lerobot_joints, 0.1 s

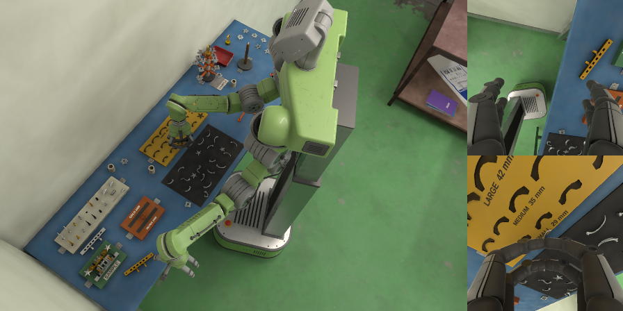R joints -24 -15 56 60 147 126 -42, 429 13 38, -7 17 -98, -92 -40 0, 0, tips 18 -6 131, 18 6 131, -18 6 131, -18 -6 131. L joints 57 -21 78 54 123 144 -125, 297 532 129, 0 0 -100, 98 -18 0, 126, tips 18 74 147, 18 -74 147, -18 -74 147, -18 74 147. Torso joints 740. Base. Camera 150 791 1505, 2 -47 -88, -97 -21 9
{"right_j1.pos": -24.4, "right_j2.pos": -14.8, "right_j3.pos": 56.5, "right_j4.pos": 60.0, "right_j5.pos": 146.6, "right_j6.pos": 126.2, "right_j7.pos": -41.7, "right_grip.pos": 0, "right_thumb_x.pos": 18.5, "right_thumb_y.pos": -6.4, "right_thumb_z.pos": 130.7, "right_index_x.pos": 18.4, "right_index_y.pos": 6.2, "right_index_z.pos": 131.2, "right_middle_x.pos": -18.4, "right_middle_y.pos": 5.6, "right_middle_z.pos": 130.5, "right_ring_x.pos": -18.4, "right_ring_y.pos": -5.7, "right_ring_z.pos": 130.5, "left_j1.pos": 57.2, "left_j2.pos": -21.2, "left_j3.pos": 78.0, "left_j4.pos": 54.4, "left_j5.pos": 122.7, "left_j6.pos": 144.5, "left_j7.pos": -124.7, "left_grip.pos": 100, "left_thumb_x.pos": 18.4, "left_thumb_y.pos": 74.0, "left_thumb_z.pos": 146.6, "left_index_x.pos": 18.4, "left_index_y.pos": -74.1, "left_index_z.pos": 146.5, "left_middle_x.pos": -18.4, "left_middle_y.pos": -74.1, "left_middle_z.pos": 146.5, "left_ring_x.pos": -18.4, "left_ring_y.pos": 74.1, "left_ring_z.pos": 146.5, "t1.pos": 739.8, "forward.pos": 0.0, "left.pos": 0.0, "turn_left.pos": 0.0}

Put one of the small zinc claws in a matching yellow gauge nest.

{"right_j1.pos": -23.0, "right_j2.pos": -14.0, "right_j3.pos": 51.9, "right_j4.pos": 64.4, "right_j5.pos": 148.4, "right_j6.pos": 121.8, "right_j7.pos": -19.8, "right_grip.pos": 0, "right_thumb_x.pos": 18.4, "right_thumb_y.pos": 1.6, "right_thumb_z.pos": 124.7, "right_index_x.pos": 18.4, "right_index_y.pos": -6.7, "right_index_z.pos": 123.1, "right_middle_x.pos": -18.4, "right_middle_y.pos": -6.4, "right_middle_z.pos": 122.6, "right_ring_x.pos": -18.4, "right_ring_y.pos": 6.3, "right_ring_z.pos": 122.6, "left_j1.pos": 57.2, "left_j2.pos": -21.2, "left_j3.pos": 78.0, "left_j4.pos": 54.4, "left_j5.pos": 122.7, "left_j6.pos": 144.5, "left_j7.pos": -124.6, "left_grip.pos": 100, "left_thumb_x.pos": 18.4, "left_thumb_y.pos": 74.0, "left_thumb_z.pos": 146.6, "left_index_x.pos": 18.4, "left_index_y.pos": -74.1, "left_index_z.pos": 146.5, "left_middle_x.pos": -18.4, "left_middle_y.pos": -74.1, "left_middle_z.pos": 146.5, "left_ring_x.pos": -18.4, "left_ring_y.pos": 74.1, "left_ring_z.pos": 146.5, "t1.pos": 739.8, "forward.pos": 0.0, "left.pos": 0.0, "turn_left.pos": 0.0}
